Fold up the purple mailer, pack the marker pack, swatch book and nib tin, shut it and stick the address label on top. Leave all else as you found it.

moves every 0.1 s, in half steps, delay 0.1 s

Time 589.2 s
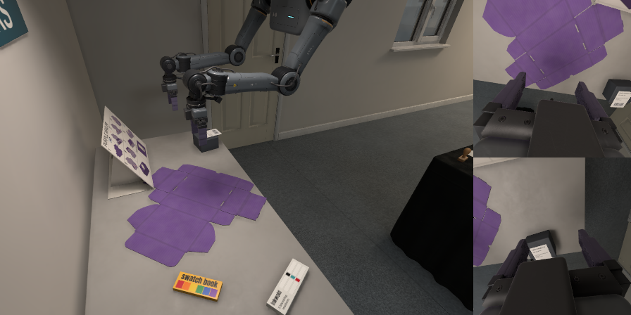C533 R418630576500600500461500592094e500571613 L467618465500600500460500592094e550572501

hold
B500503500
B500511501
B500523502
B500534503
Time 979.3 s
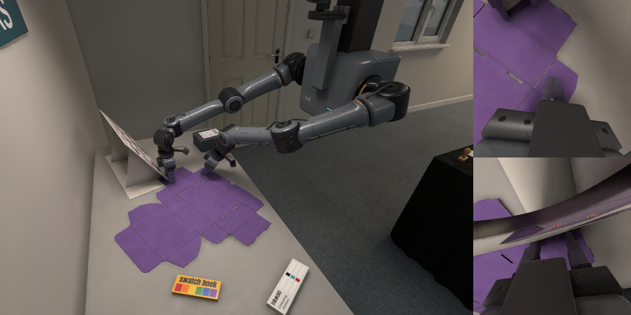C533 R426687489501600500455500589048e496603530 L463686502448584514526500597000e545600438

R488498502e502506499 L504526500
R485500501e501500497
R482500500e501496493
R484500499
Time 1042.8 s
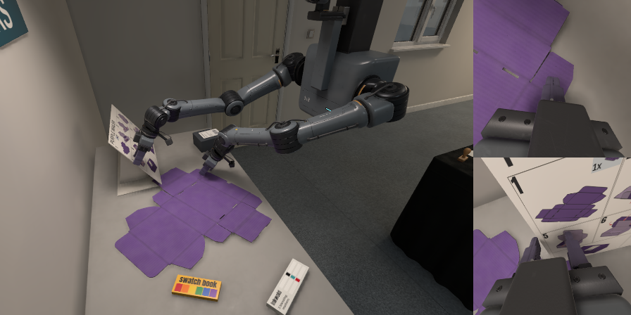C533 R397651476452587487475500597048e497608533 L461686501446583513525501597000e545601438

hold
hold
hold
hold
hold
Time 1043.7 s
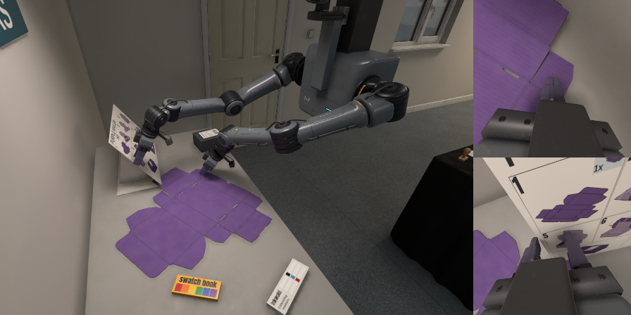C533 R397651476452587487475500597048e498608533 L461686501446583513525501597000e545601438

hold
hold
hold
hold
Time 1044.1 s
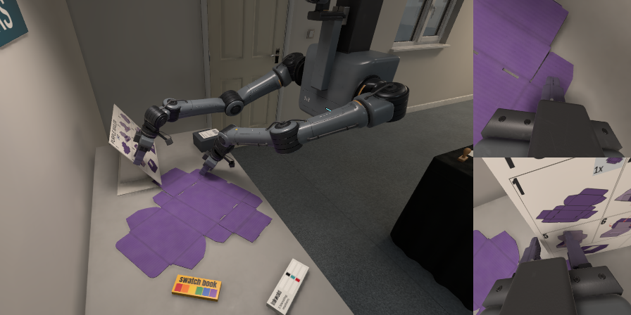C533 R397651476452587487475500597048e497608532 L461686501446583513525501597000e545601438

hold
hold
hold
hold
hold
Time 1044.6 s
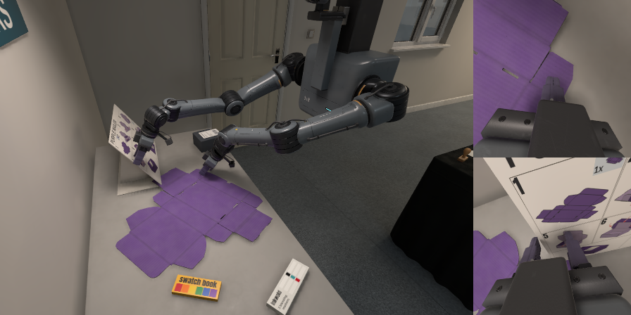C533 R397651476452587487475500597047e497608532 L461686501446583513525501597000e545601438

hold
hold
hold
hold
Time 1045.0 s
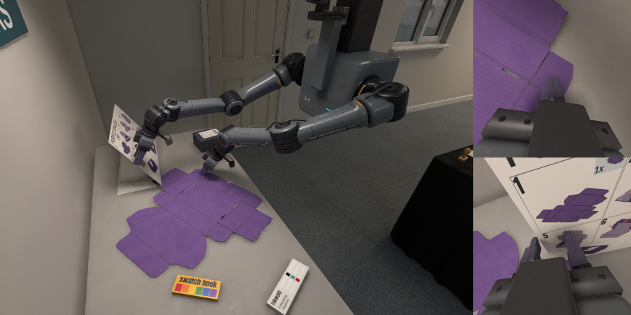C533 R397651476452587487475500597047e497608532 L461686501446583513525501597000e545601438

hold
hold
hold
hold
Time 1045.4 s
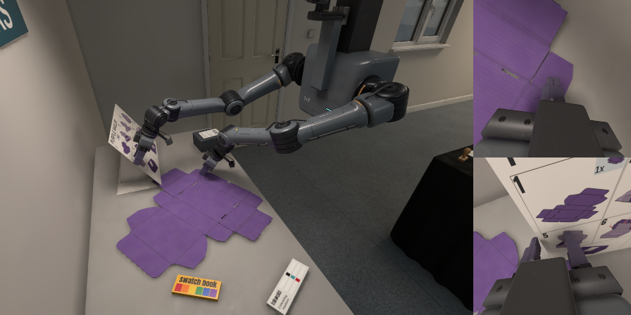C533 R397651476452587487475500597047e497608532 L461686501446583513525501597000e545601438

hold
hold
hold
hold
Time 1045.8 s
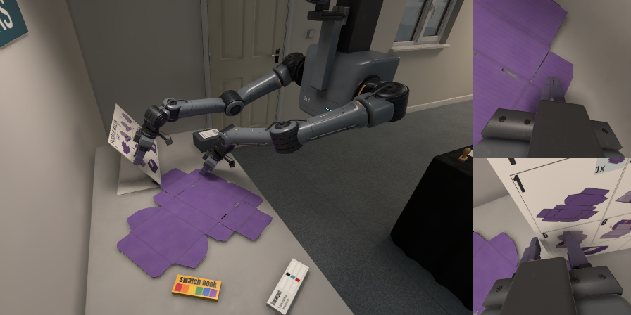C533 R397651476452587487475500597048e497608532 L461686501446583513525501597000e545601438

hold
hold
hold
hold
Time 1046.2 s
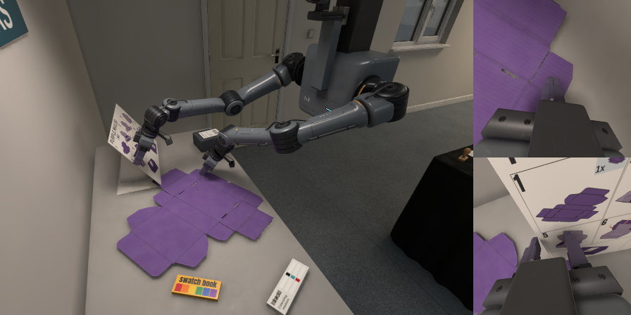C533 R397651476452587487475500597048e497608532 L461686501446583513525501597000e545601438

hold
hold
hold
hold
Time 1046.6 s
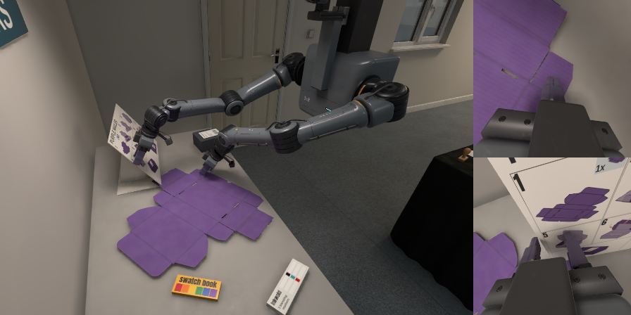C533 R397651476452587487475500597048e497608532 L461686501446583513525501597000e545601438

hold
hold
hold
hold
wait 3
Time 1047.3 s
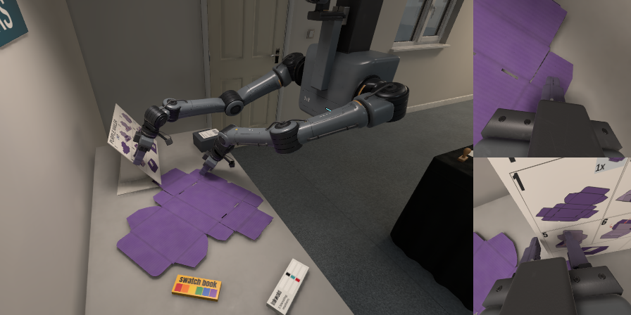C533 R397651476452587487475500597048e497608532 L461686501446583513525501597000e545601438

hold
hold
hold
hold
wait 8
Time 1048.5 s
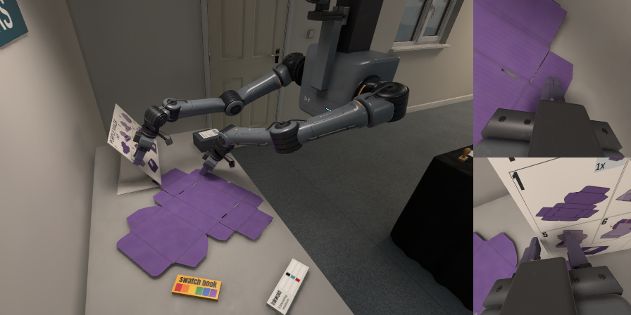C533 R397651476452587487475500597048e497608532 L461686501446583513525501597000e545601438

hold
hold
hold
hold
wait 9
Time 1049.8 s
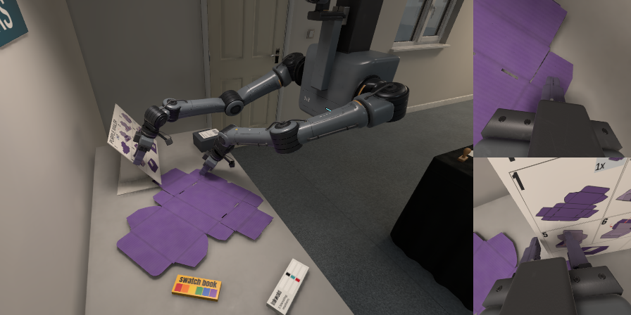C533 R397651476452587487475500597048e497608532 L461686501446583513525501597000e545601438

hold
hold
hold
hold
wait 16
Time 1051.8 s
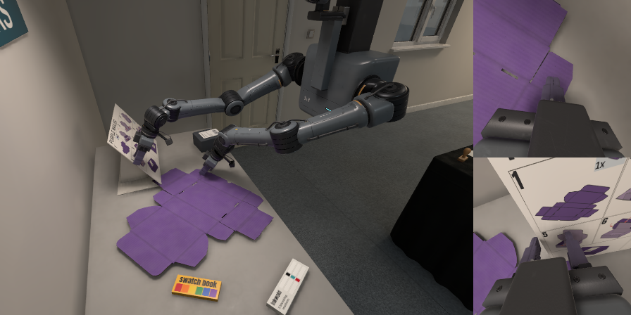C533 R397651476452587487475500597048e497608532 L461686501446583513525501597000e545601438

hold
hold
hold
hold
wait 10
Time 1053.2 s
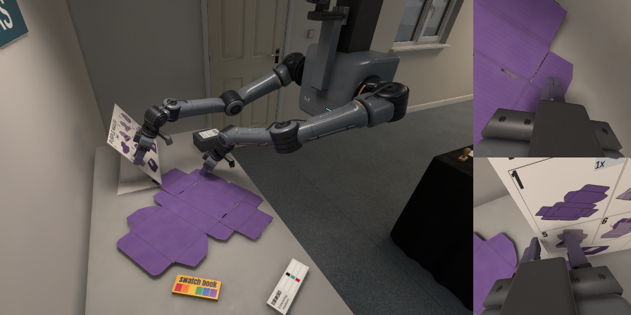C533 R397651476452587487475500597048e497608532 L461686501446583513525501597000e545601438

hold
hold
hold
hold
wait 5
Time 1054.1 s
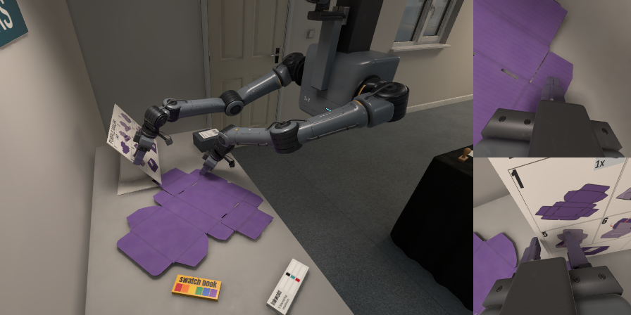C533 R397651476452587487475500597048e497608532 L461686501446583513525501597000e545601438

hold
hold
hold
hold
hold
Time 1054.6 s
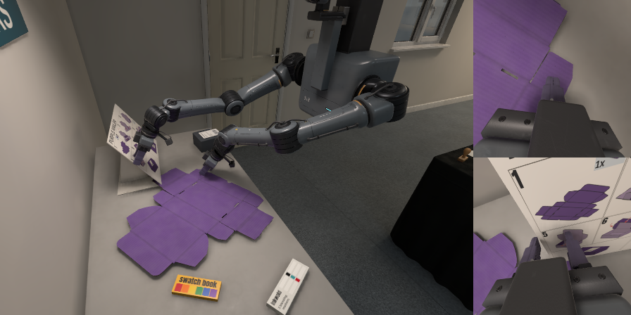C533 R397651476452587487475500597048e497608532 L461686501446583513525501597000e545601438

hold
hold
hold
hold
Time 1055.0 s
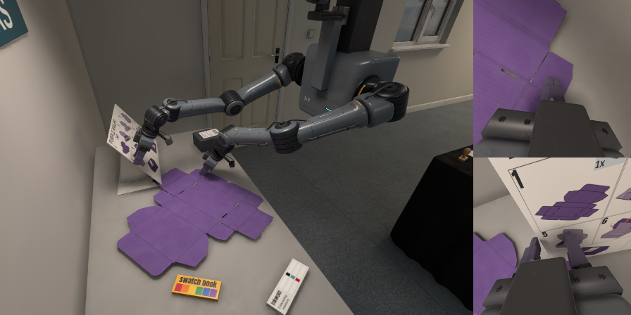C533 R397651476452587487475500597048e497608532 L461686501446583513525501597000e545601438

hold
hold
hold
hold
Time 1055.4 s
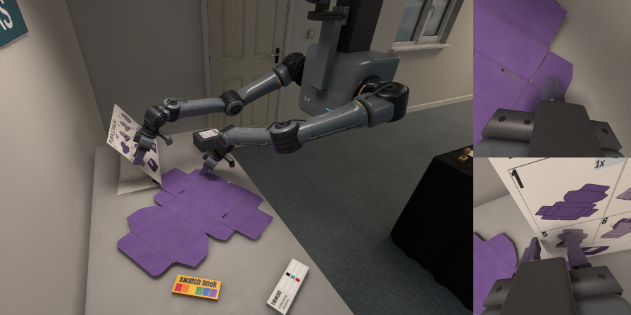C533 R397651476452587487475500597048e497608532 L461686501446583513525501597000e545601438

hold
hold
hold
hold
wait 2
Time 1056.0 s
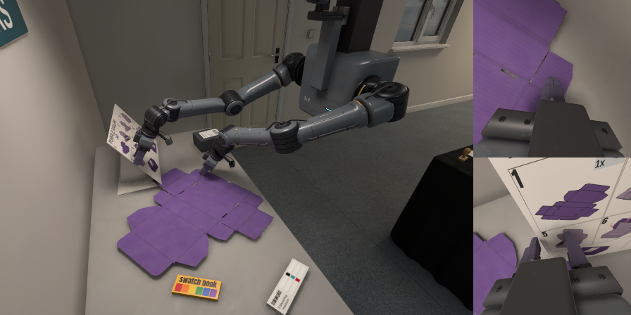C533 R397651476452587487475500597048e497608532 L461686501446583513525501597000e545601438

hold
hold
hold
hold
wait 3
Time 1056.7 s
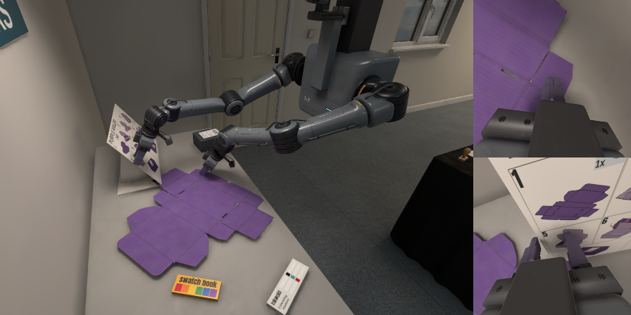C533 R397651476452587487475500597048e497608532 L461686501446583513525501597000e545601438

hold
hold
hold
hold
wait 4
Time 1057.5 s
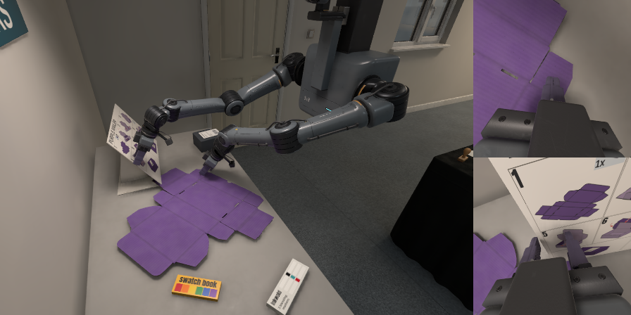C533 R397651476452587487475500597048e497608532 L461686501446583513525501597000e545601438

hold
hold
hold
hold
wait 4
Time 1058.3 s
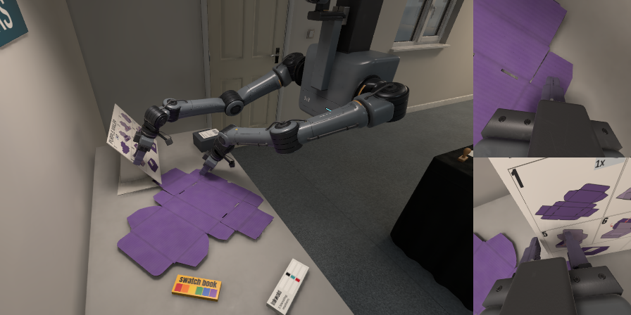C533 R397651476452587487475500597048e497608532 L461686501446583513525501597000e545601438

hold
hold
hold
hold
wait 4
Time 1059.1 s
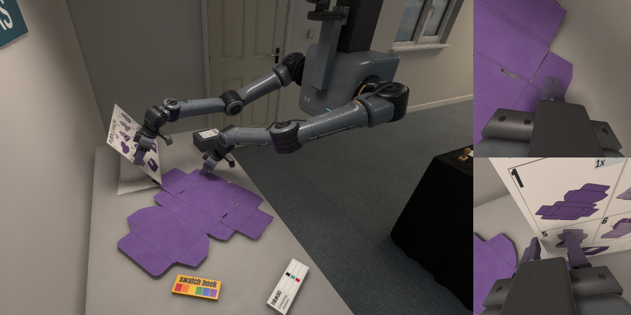C533 R397651476452587487475500597048e497608532 L461686501446583513525501597000e545601438

hold
hold
hold
hold
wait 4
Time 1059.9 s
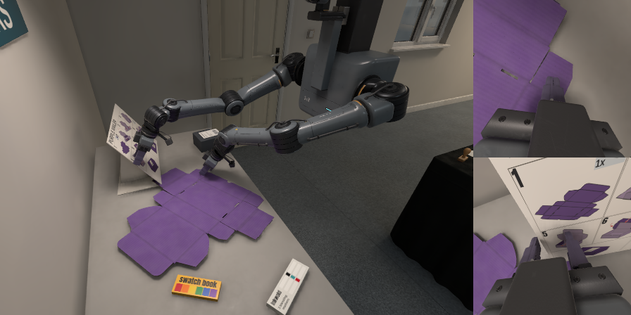C533 R397651476452587487475500597048e497608532 L461686501446583513525501597000e545601438

hold
hold
hold
hold
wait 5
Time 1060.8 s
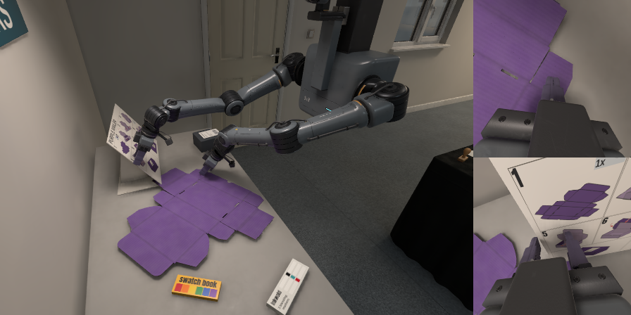C533 R397651476452587487475500597048e497608532 L461686501446583513525501597000e545601438

hold
hold
hold
hold
hold
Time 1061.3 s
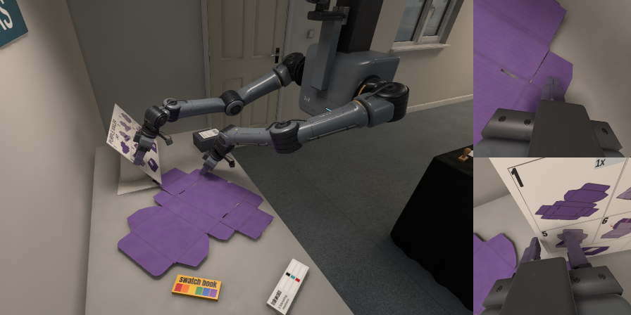C533 R397651476452587487475500597048e497608532 L461686501446583513525501597000e545601438

hold
hold
hold
hold
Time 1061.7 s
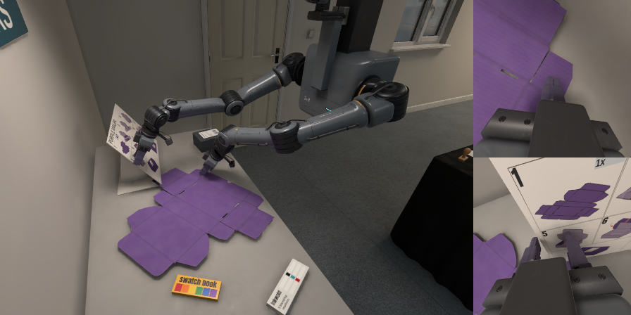C533 R397651476452587487475500597048e497608532 L461686501446583513525501597000e545601438

hold
hold
hold
hold
hold
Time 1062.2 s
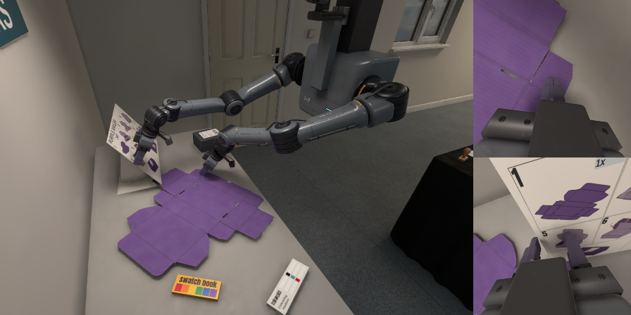C533 R397651476452587487475500597048e497608532 L461686501446583513525501597000e545601438

hold
hold
hold
hold
hold
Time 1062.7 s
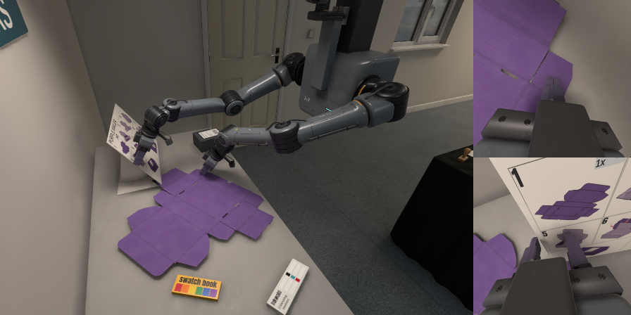C533 R397651476452587487475500597048e497608532 L461686501446583513525501597000e545601438

hold
hold
hold
hold
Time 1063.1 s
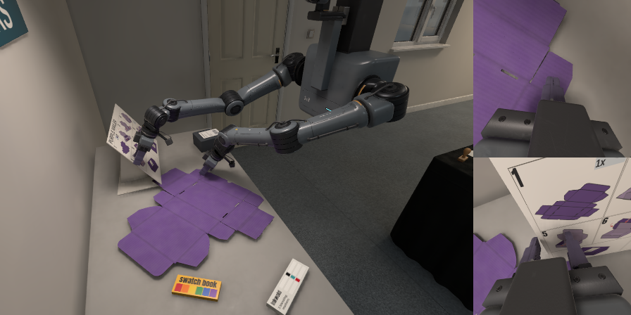C533 R397651476452587487475500597048e497608532 L461686501446583513525501597000e545601438

hold
hold
hold
hold
hold
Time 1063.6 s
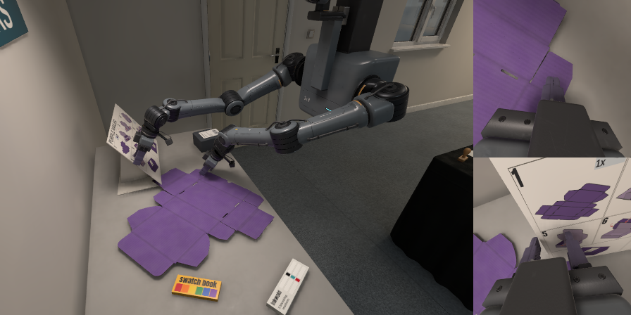C533 R397651476452587487475500597048e497608532 L461686501446583513525501597000e545601438

hold
hold
hold
hold
hold
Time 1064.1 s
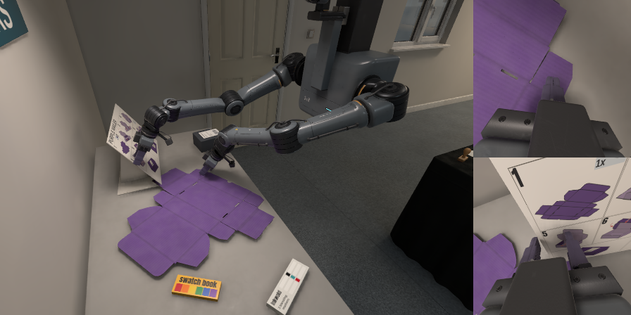C533 R397651476452587487475500597048e497608532 L461686501446583513525501597000e545601438

hold
hold
hold
hold
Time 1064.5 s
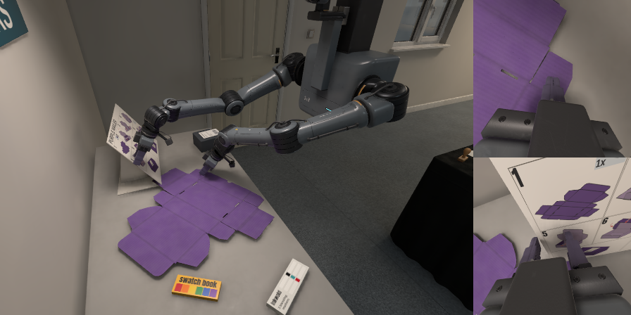C533 R397651476452587487475500597048e497608532 L461686501446583513525501597000e545601438

hold
hold
hold
hold
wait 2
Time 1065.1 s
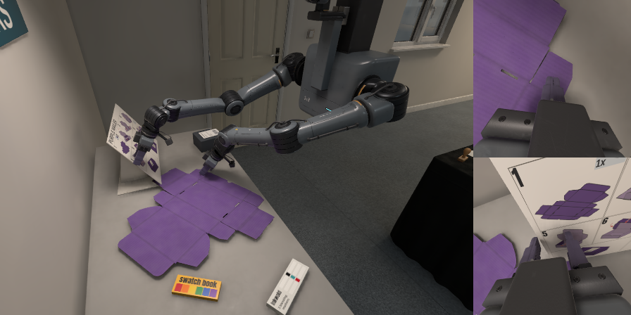C533 R397651476452587487475500597048e497608532 L461686501446583513525501597000e545601438

hold
hold
hold
hold
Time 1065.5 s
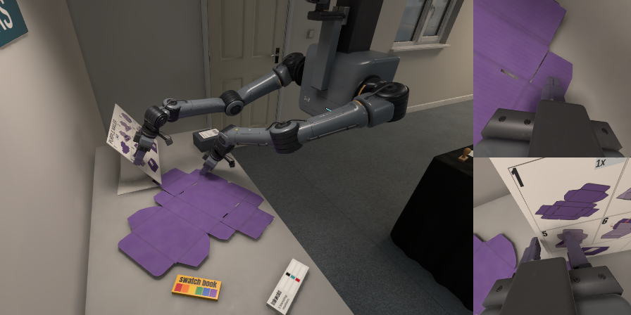C533 R397651476452587487475500597048e497608532 L461686501446583513525501597000e545601438

R514498504500500500513
R523492506500500500527
R530490509
R530492514500500500540
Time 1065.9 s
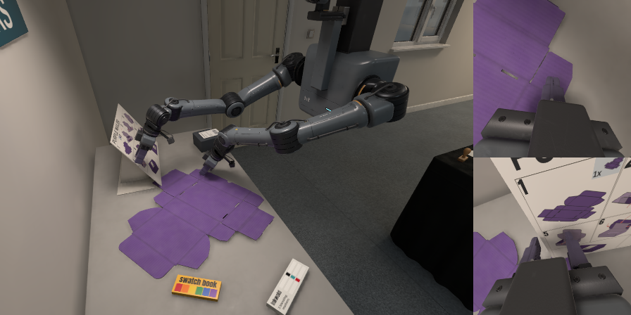C533 R399650476452587487475500597047e498610534 L461686501446583513525501597000e545601438

R517502527500498500540
R502516546499496503539
R493524565498496505500
R494528574498494505500
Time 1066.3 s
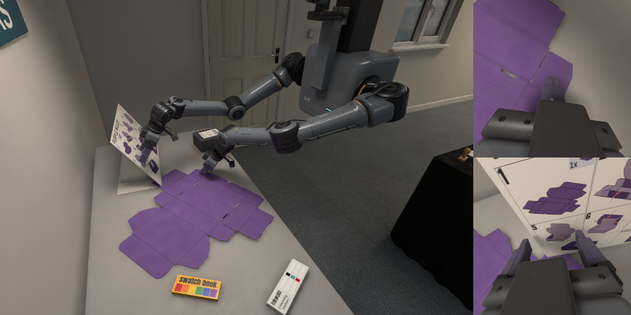C533 R401650484450585486473500596088e501617539 L461686501446583513525501597000e545601438

R493528576498494505500e507520555
R493528576498494505500
R493524567498496505500
R494522553499496503500
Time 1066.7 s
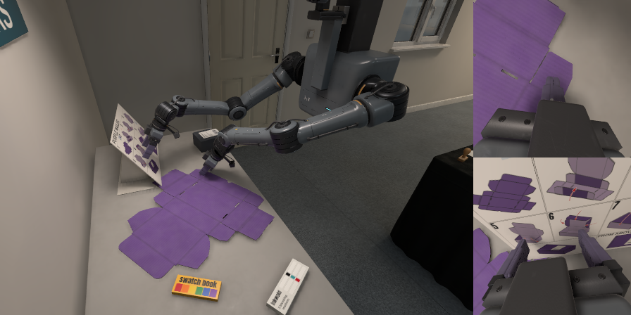C533 R398655500447583483469500595093e503622551 L461686501446583513525501597000e545600438

R491512525
R486506503
R486504494
R489504497500500500500
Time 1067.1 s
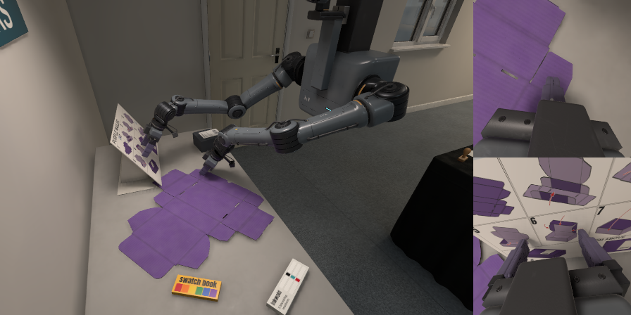C533 R394657504446582481467500594093e502621554 L461686501446583513525501597000e545601438

R492500498
R494500497
R491500496
R489498497
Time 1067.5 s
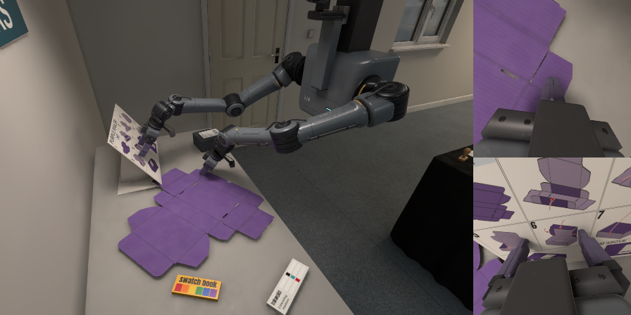C533 R391656504446582482468500595093e500618553 L461686501446583513525501597000e545600438

R488500495
R488500495
R488500495
R488500495
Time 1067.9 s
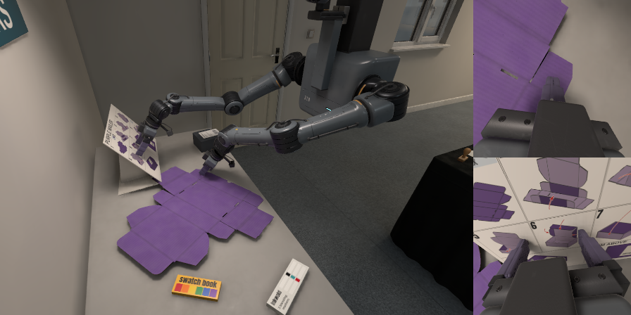C533 R389654503446582482468499595093e498615551 L461686502446583513525501597000e545600439

R491502496
hold
hold
hold
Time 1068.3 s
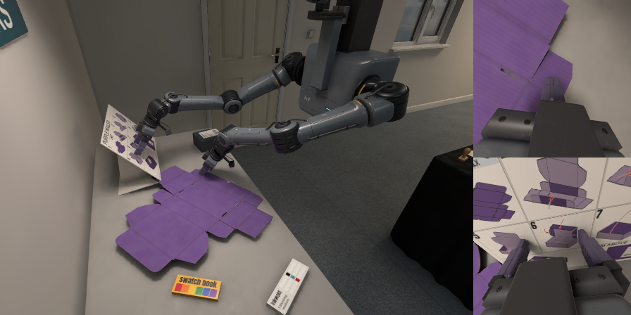C533 R388653503446582482467500594093e497613550 L460686502445583513525501597000e545601439

hold
hold
hold
hold
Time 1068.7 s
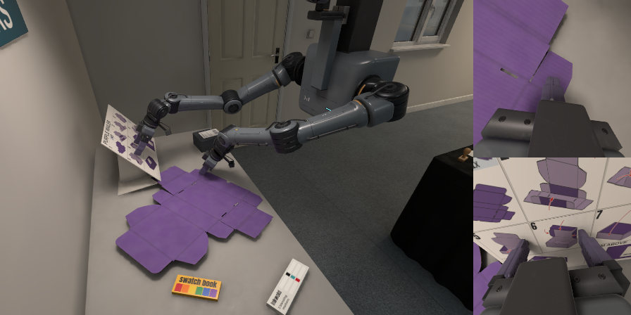C533 R388653503447582481467500594093e497613550 L460686502445583513525501597000e545601439

hold
hold
hold
hold
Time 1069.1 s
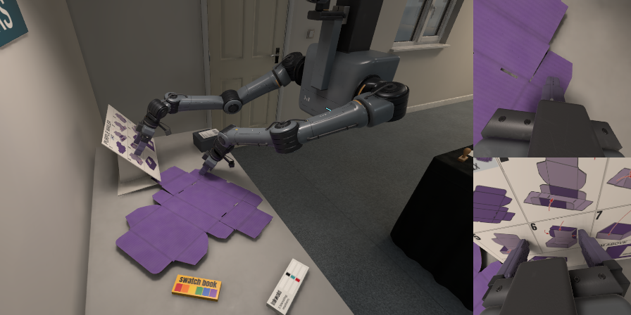C533 R388653503447582481467500594093e497613550 L460686502445583513525501597000e545601438

hold
hold
hold
hold
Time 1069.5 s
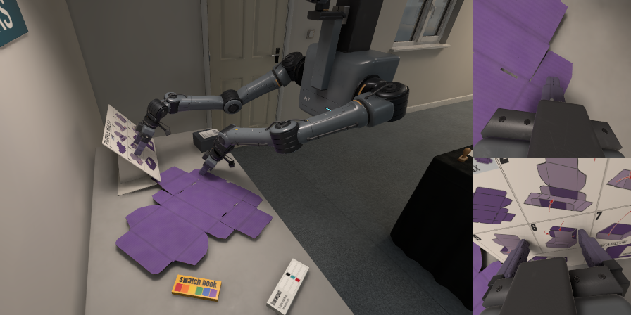C533 R387653503447582481467500594093e497613550 L460686502445583513525501597000e545601439

hold
hold
hold
hold
